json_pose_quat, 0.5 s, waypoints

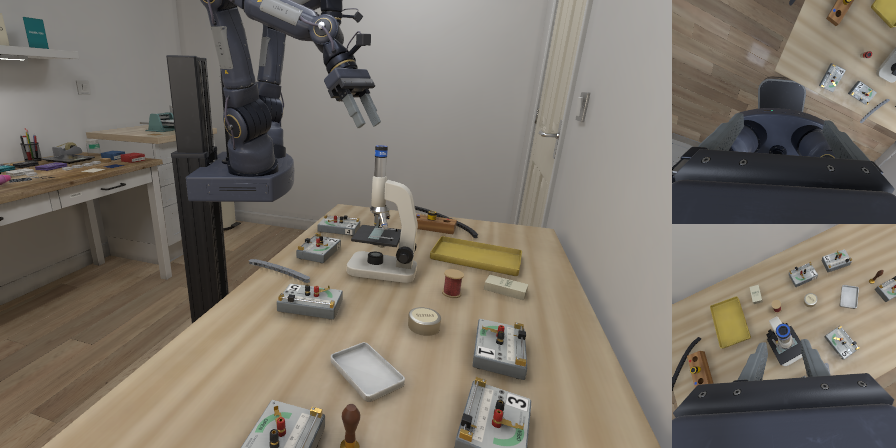R 383 -501 361, 41 -41 -82, -71 -71 0, 46. L 309 -2 497, 0 0 -100, 0 -100 0, 110. Camera 280 -1419 441, 4 94 -34, 100 -3 2
{"right": {"position": [0.383, -0.501, 0.361], "rotation": [0.115, 0.881, -0.364, 0.280], "gripper": 0.046}, "left": {"position": [0.309, -0.002, 0.497], "rotation": [0.001, -1.000, 0.000, 0.001], "gripper": 0.110}}

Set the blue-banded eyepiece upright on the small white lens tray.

{"right": {"position": [0.409, -0.525, 0.310], "rotation": [0.118, 0.882, -0.363, 0.277]}, "left": {"position": [0.310, -0.003, 0.497], "rotation": [0.000, -1.000, 0.000, 0.000]}}
